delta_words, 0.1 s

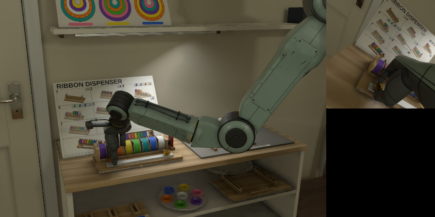R -173 496 1088, 0 100 4, -25 -4 97, 12, tips 19 35 148, 21 77 150, 9 54 76, -13 52 68. Base. Camera 542, 0 28 96, 100 0 0

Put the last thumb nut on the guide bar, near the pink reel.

R left 1 tipaway 2 tipleft 1 open 1t500499500i500500500m500499501r500500500 B500500500
